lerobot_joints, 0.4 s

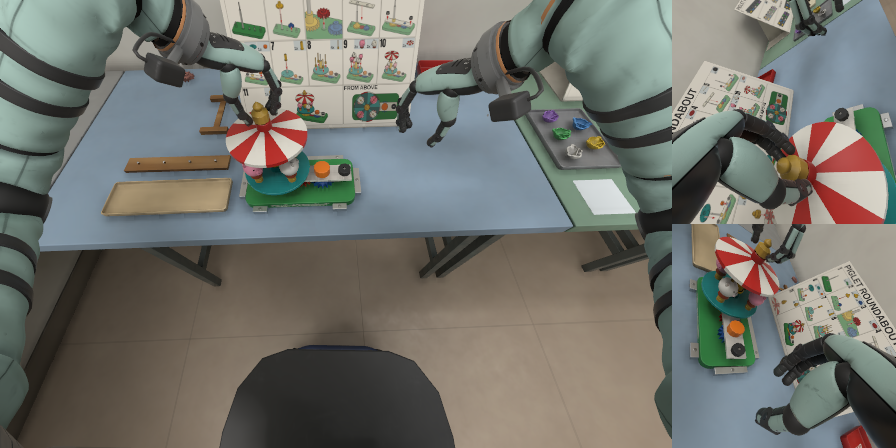R joints 73 54 -25 118 110 -109 58, 512 -120 180, 0 0 -100, 71 71 0, 35, tips 12 15 105, 20 63 105, 5 63 105. L joints 76 54 -25 109 112 -108 47, 542 128 190, -1 1 -100, -65 76 1, 29, tips 14 -18 104, 20 -60 105, 5 -60 105. Torso joints 134. Base. Head 1 46. Camera 213 2 439, 47 1 -88, 2 -100 0
{"right_j1.pos": 72.8, "right_j2.pos": 54.4, "right_j3.pos": -24.5, "right_j4.pos": 118.4, "right_j5.pos": 109.8, "right_j6.pos": -109.4, "right_j7.pos": 57.7, "right_grip.pos": 44, "right_thumb_x.pos": 12.5, "right_thumb_y.pos": 15.3, "right_thumb_z.pos": 104.5, "right_index_x.pos": 19.9, "right_index_y.pos": 63.3, "right_index_z.pos": 105.3, "right_middle_x.pos": 5.5, "right_middle_y.pos": 63.1, "right_middle_z.pos": 105.1, "left_j1.pos": 75.7, "left_j2.pos": 53.9, "left_j3.pos": -25.3, "left_j4.pos": 109.5, "left_j5.pos": 112.5, "left_j6.pos": -108.0, "left_j7.pos": 47.1, "left_grip.pos": 36, "left_thumb_x.pos": 14.5, "left_thumb_y.pos": -18.4, "left_thumb_z.pos": 104.4, "left_index_x.pos": 19.9, "left_index_y.pos": -60.0, "left_index_z.pos": 104.8, "left_middle_x.pos": 5.1, "left_middle_y.pos": -60.4, "left_middle_z.pos": 105.1, "t1.pos": 134.0, "forward.pos": 0.0, "left.pos": 0.0, "turn_left.pos": 0.0, "pan.pos": 1.0, "tilt.pos": 46.0}

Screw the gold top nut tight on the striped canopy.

{"right_j1.pos": 72.8, "right_j2.pos": 54.4, "right_j3.pos": -24.5, "right_j4.pos": 118.3, "right_j5.pos": 109.8, "right_j6.pos": -109.4, "right_j7.pos": 57.7, "right_grip.pos": 44, "right_thumb_x.pos": 12.4, "right_thumb_y.pos": 15.4, "right_thumb_z.pos": 104.5, "right_index_x.pos": 19.9, "right_index_y.pos": 62.6, "right_index_z.pos": 105.3, "right_middle_x.pos": 5.0, "right_middle_y.pos": 63.0, "right_middle_z.pos": 105.3, "left_j1.pos": 91.9, "left_j2.pos": 58.8, "left_j3.pos": -48.1, "left_j4.pos": 117.6, "left_j5.pos": 104.9, "left_j6.pos": -121.8, "left_j7.pos": 114.2, "left_grip.pos": 38, "left_thumb_x.pos": 13.3, "left_thumb_y.pos": -17.8, "left_thumb_z.pos": 104.3, "left_index_x.pos": 19.9, "left_index_y.pos": -60.2, "left_index_z.pos": 104.7, "left_middle_x.pos": 5.0, "left_middle_y.pos": -60.1, "left_middle_z.pos": 105.0, "t1.pos": 133.9, "forward.pos": -0.1, "left.pos": 0.0, "turn_left.pos": 0.0, "pan.pos": 1.0, "tilt.pos": 46.0}
